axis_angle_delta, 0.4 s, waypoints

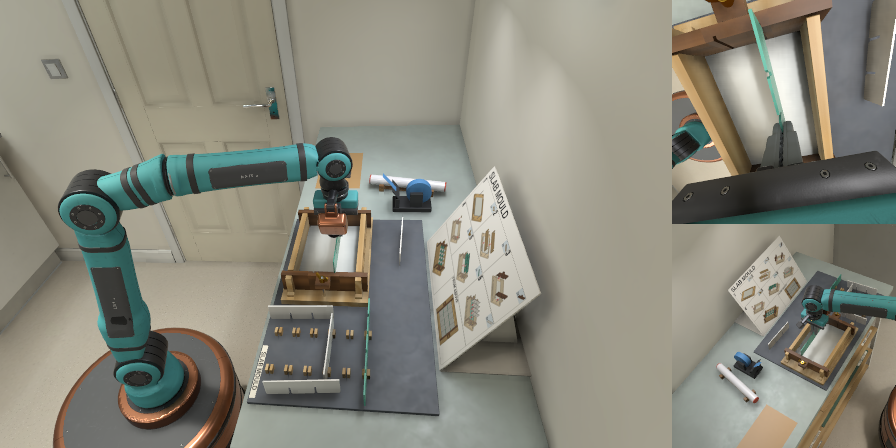R 714 -5 116, 0 0 -100, 96 -29 0, 2. Camera 593 -861 845, 10 77 -63, 98 -19 -7

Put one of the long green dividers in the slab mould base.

position: 0.0 0.1 -1.8; gripper: 0.0
